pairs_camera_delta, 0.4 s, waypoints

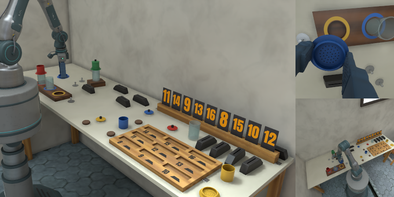R -553 -165 1935, -7 87 49, -35 -48 81, 58. Base. Camera 740, 3 -93 -37

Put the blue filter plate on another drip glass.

position x=-100 y=-37 z=+64 rotation rx=+0.4 ry=-0.3 rz=+0.4 grip=-2 | base forward=+0 left=+0 turn_left=+0.0
